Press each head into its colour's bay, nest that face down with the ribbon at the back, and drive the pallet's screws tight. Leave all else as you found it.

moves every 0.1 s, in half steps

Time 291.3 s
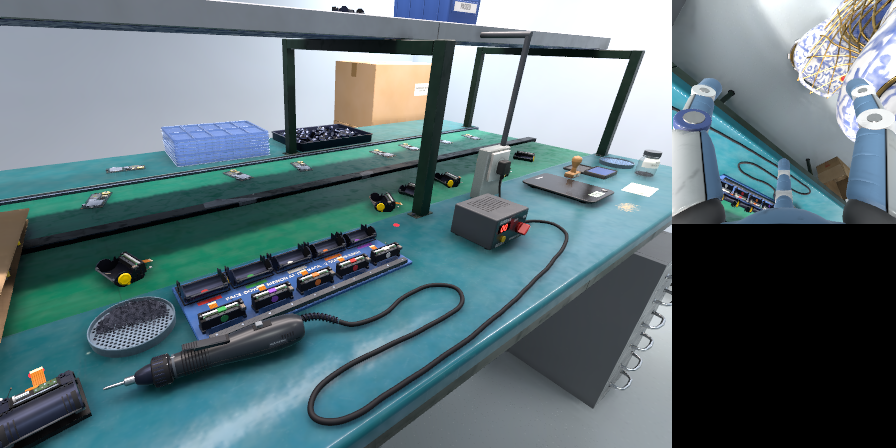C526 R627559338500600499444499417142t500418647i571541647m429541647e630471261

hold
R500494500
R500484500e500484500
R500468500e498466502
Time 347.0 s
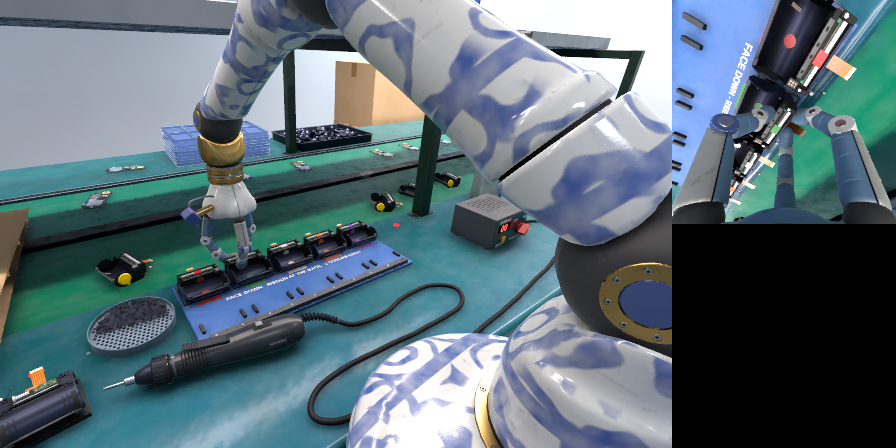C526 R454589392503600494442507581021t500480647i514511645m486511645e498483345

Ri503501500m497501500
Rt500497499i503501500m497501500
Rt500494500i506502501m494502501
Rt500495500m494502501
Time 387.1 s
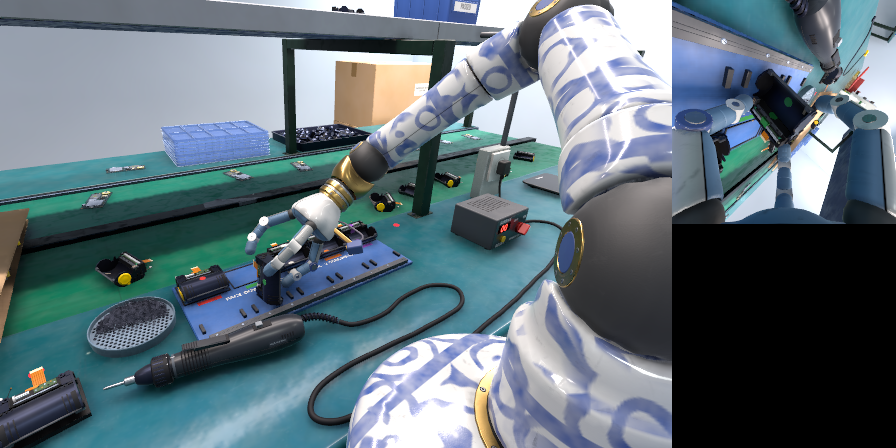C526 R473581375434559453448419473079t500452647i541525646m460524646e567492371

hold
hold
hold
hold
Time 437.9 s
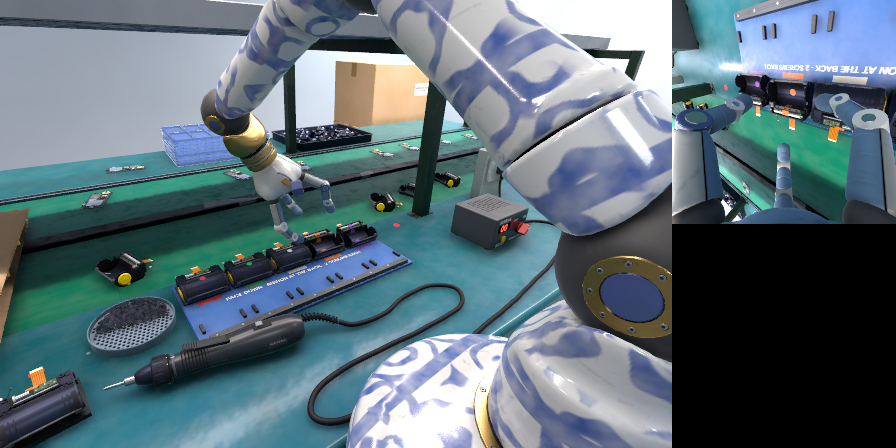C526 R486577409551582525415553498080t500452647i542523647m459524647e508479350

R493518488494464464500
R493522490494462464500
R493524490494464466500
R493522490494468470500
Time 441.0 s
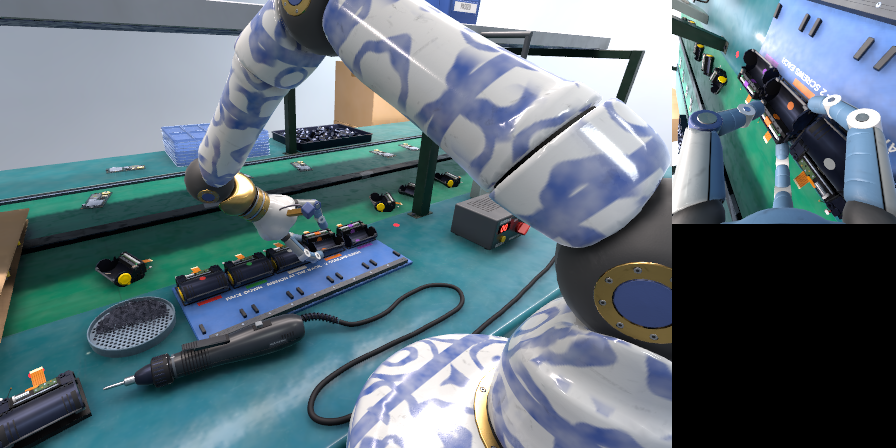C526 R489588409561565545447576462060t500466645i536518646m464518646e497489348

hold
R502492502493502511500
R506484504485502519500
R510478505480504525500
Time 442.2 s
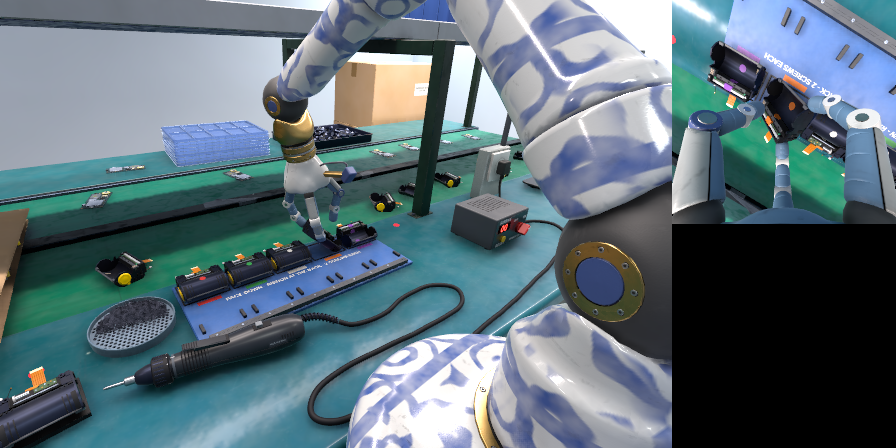C526 R492580410521597512420525445060t500467646i536518646m464518646e527473356

R512488503478500530500
R512490501476500530500
R516490499476500530500
R518490497476502530500
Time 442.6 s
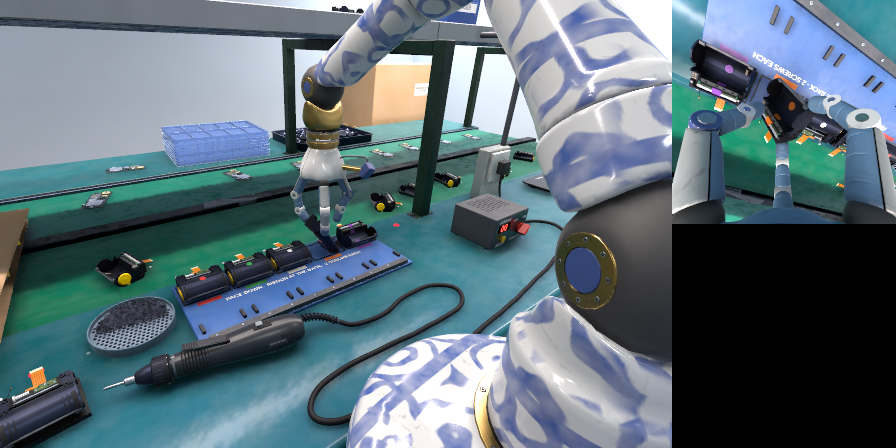C526 R494577410498600494417495444060t500467646i536518646m464518646e540473360

R518492495476502530500e572518523
R520496493476500530500
R523498490476500530500
R525500488476502528500
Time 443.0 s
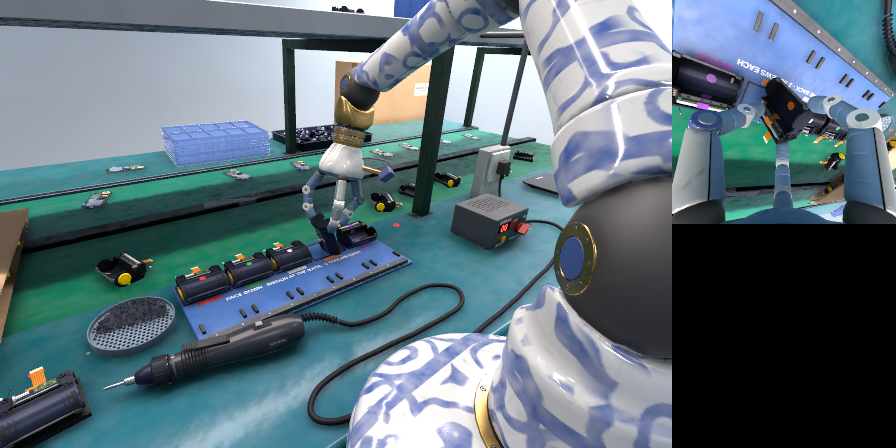C526 R497576408477595478421469448060t500467646i536518646m464518646e554478364

R527502486476502528500
R527506484476502528500
R527508484476502528500
R529510482474502528500
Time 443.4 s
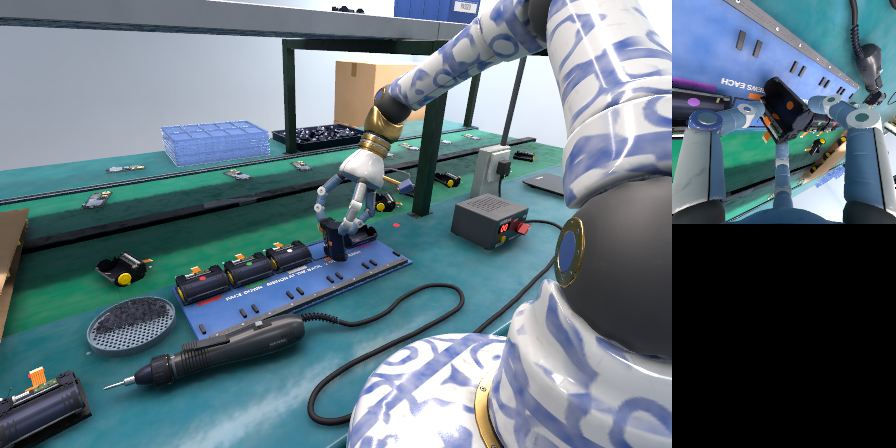C526 R502576404459583463429445456060t500467646i536518646m464518646e566485367

R529510482476502528500
R525510484480500525500
R519508487483500521500
R513506491487502515500
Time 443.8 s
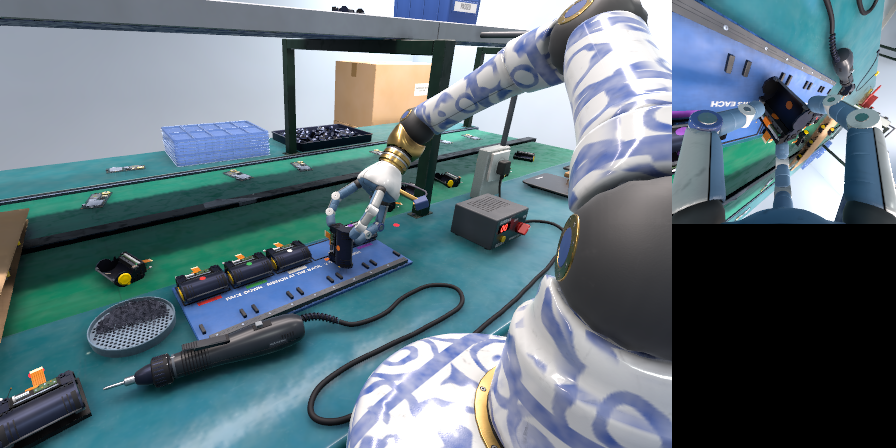C526 R507578401446569452439429466060t500467646i536518646m464518646e576494369

R510504493491500509500
R506502496
hold
hold
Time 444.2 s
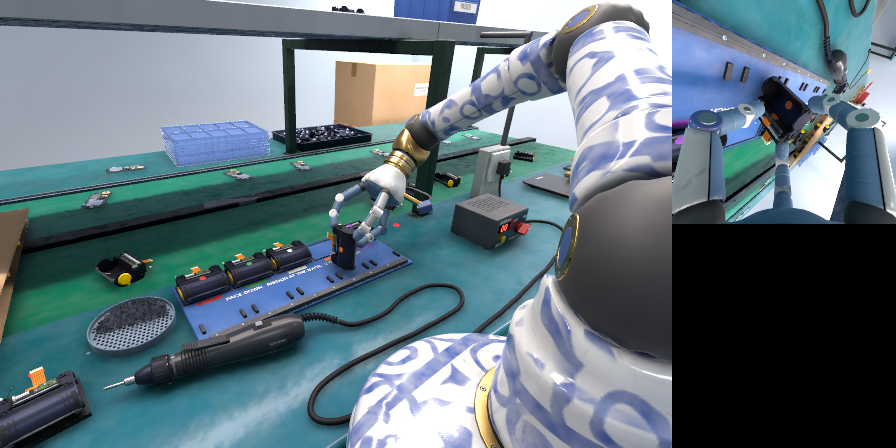C526 R508578400444566450441426468060t500467646i536518646m464518646e578497370

hold
hold
hold
R498506500498502504500
R498512500497504508500
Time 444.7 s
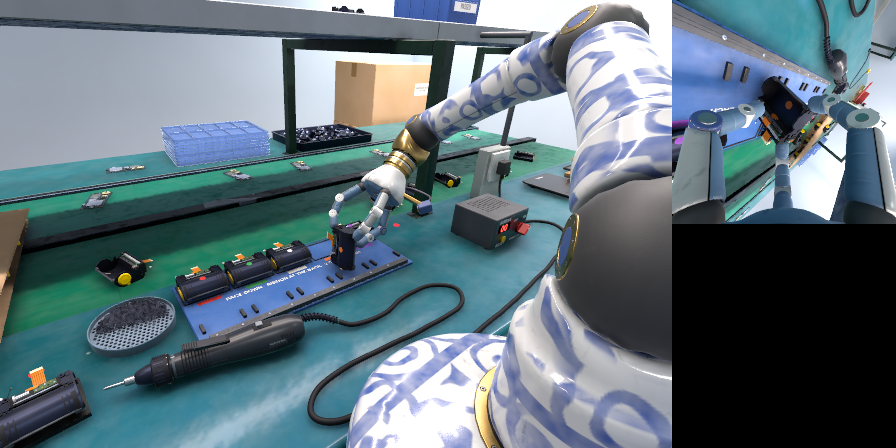C526 R508578400443566450442425468060t500467646i536518646m464518646e579497370

R498512502497504508500
R500508502
R500504500498500502500
hold
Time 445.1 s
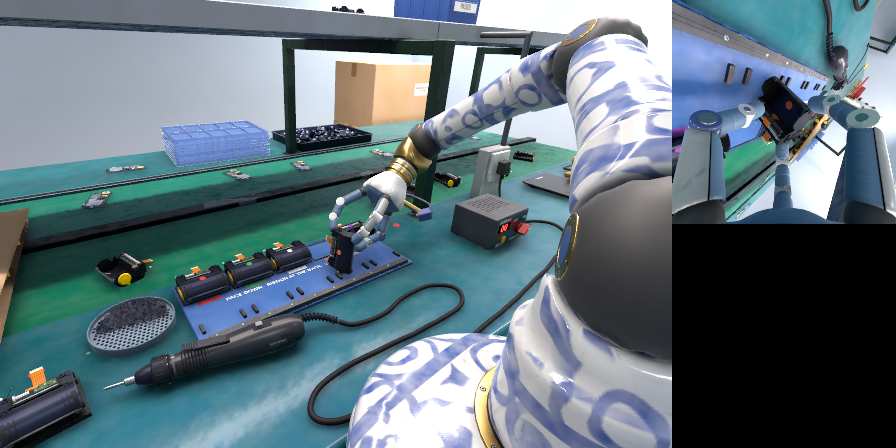C526 R507580401440562450444422471060t500467646i536518646m464518646e580500371

hold
hold
Rt500499500i494499499m507499499
Rt500493501i498502500m502502500
Rt500488501i504505500m497505500
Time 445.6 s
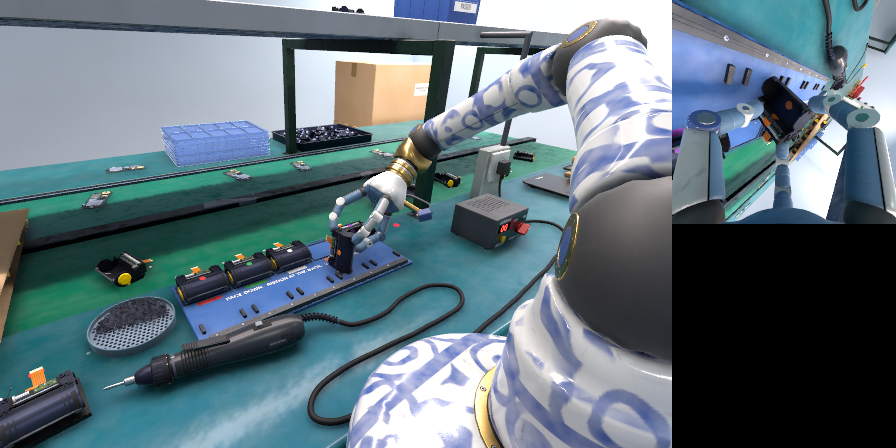C526 R507580401440562450444422471064t500463646i537519646m463519647e580501371

Rt500487501i505506500m495506500
Ri505505500m495506500
Rm496503500
Rm498501500
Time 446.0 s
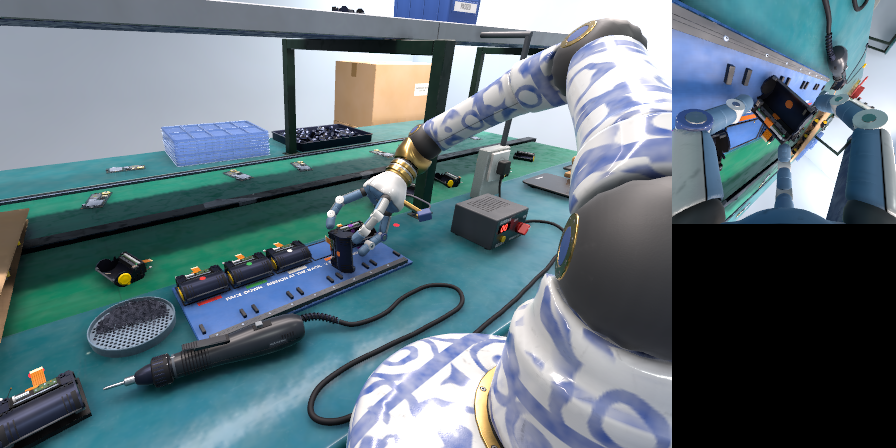C526 R507580401440562450444422471080t500452647i542524646m459524646e580501371

hold
hold
hold
hold
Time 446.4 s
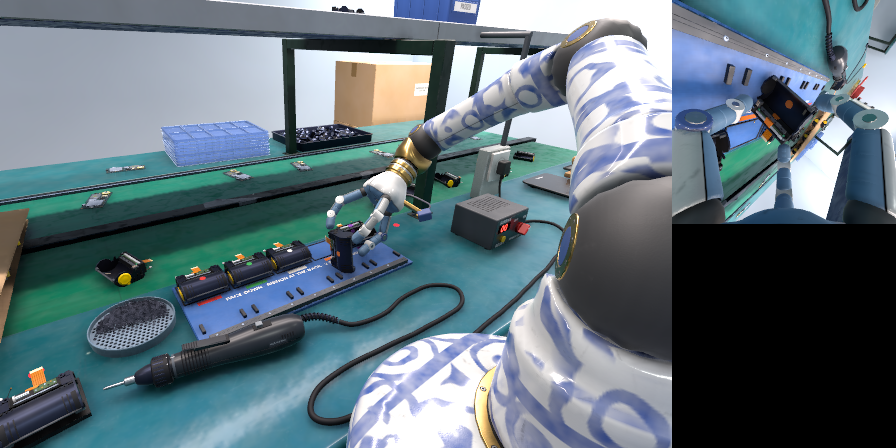C526 R507580401440562450444422471080t500452647i542524646m458524646e580501371

hold
R511488509t500498500i501500500m499501500
R517474517502502496500t500497500i502501500m498501500
R511460511509512483500
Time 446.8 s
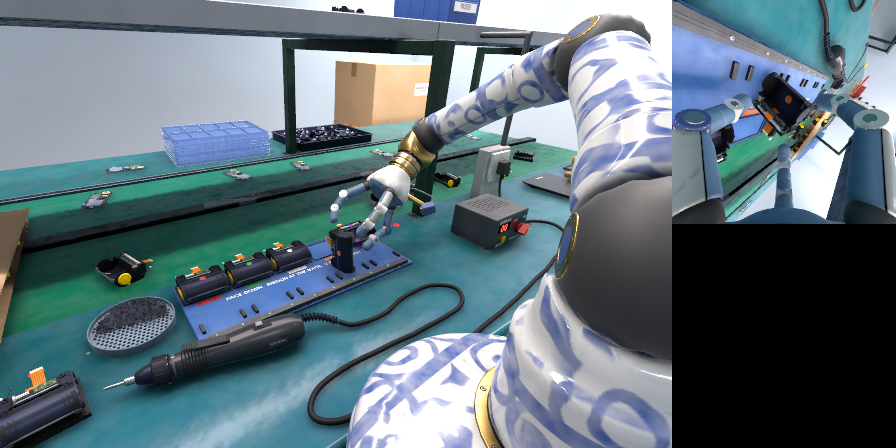C526 R510577403441564451442424471083t500450647i543525646m457525646e580499370

R498454500518522471500m498501500
R489452491524528464500
R485456487525530460500
R483464487525530458500
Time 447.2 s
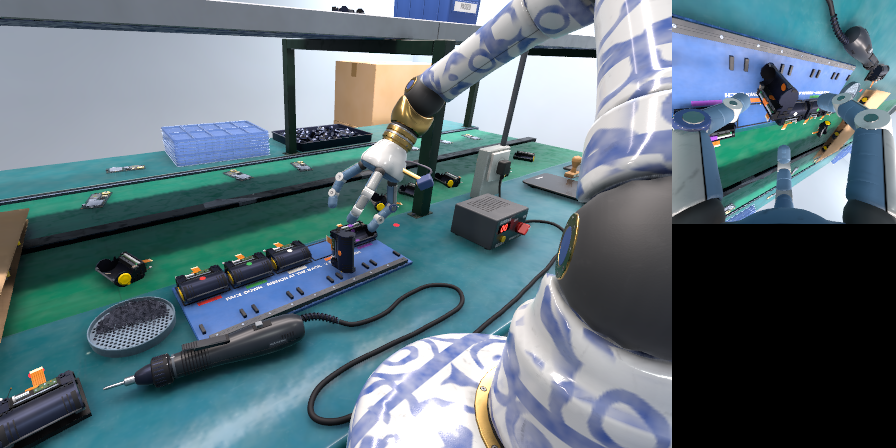C526 R508569402453585475419448474085t500449647i544525646m456525646e575477359

R481470487525530458500
R479478487523530458500
R479484485523530460500
R479490485525530460500
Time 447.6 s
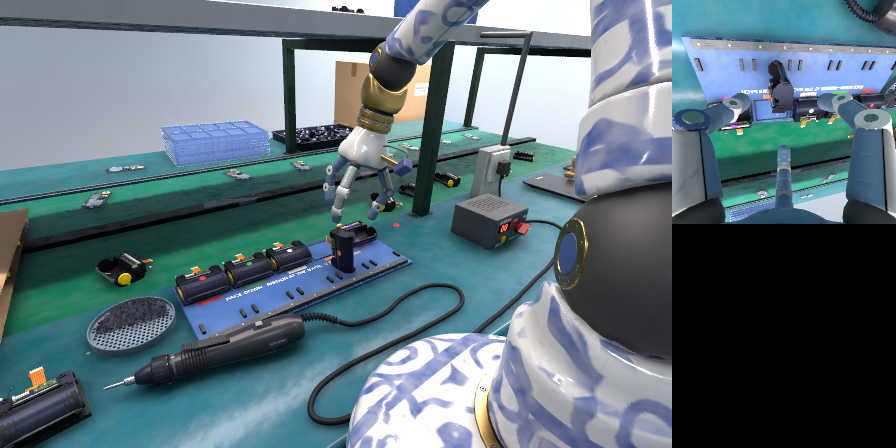C526 R505566399478598498403478488085t500449647i544525646m456525646e558460346

R479494485525530458500
R477500488523530458500
R477506488523530458500
R477512488525530458500
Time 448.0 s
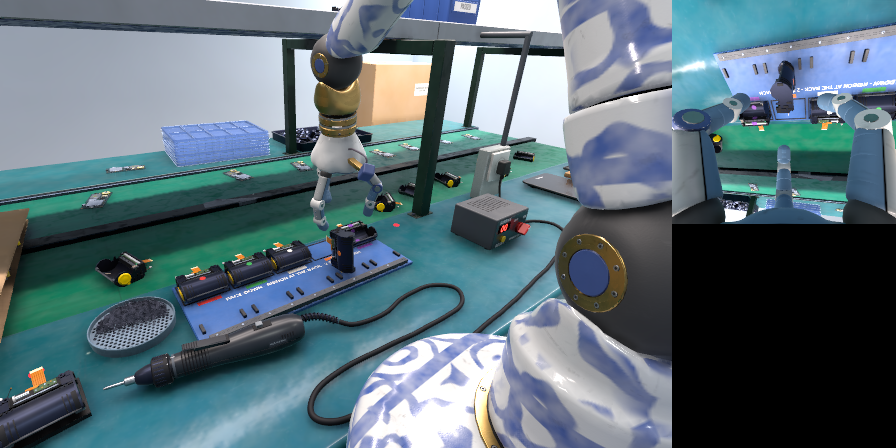C526 R501566397509598517401508508085t500449647i544525646m456525646e540455337

R477518488525532458500
R479526489525532458500
R479532489525530456500
R481532489523526460500
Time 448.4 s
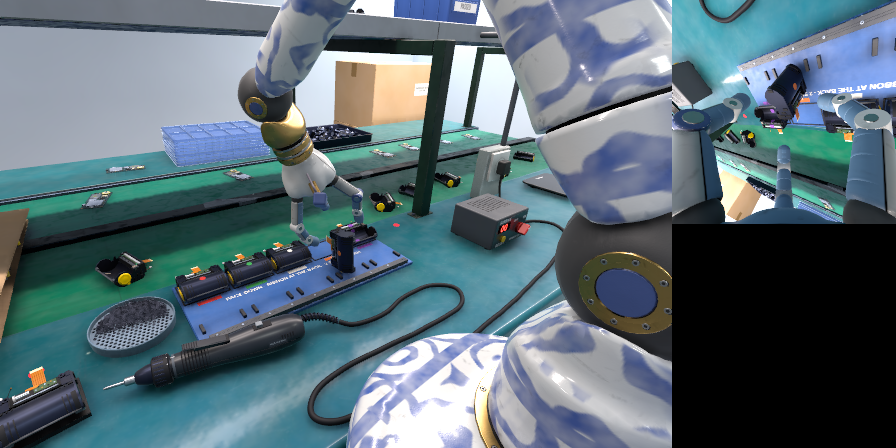C526 R498571395542586528411533532085t500449647i544525646m456525646e521461338

R483528491520522469500
R490522495515516479500
R494514496509510485500
R498506498503506492500
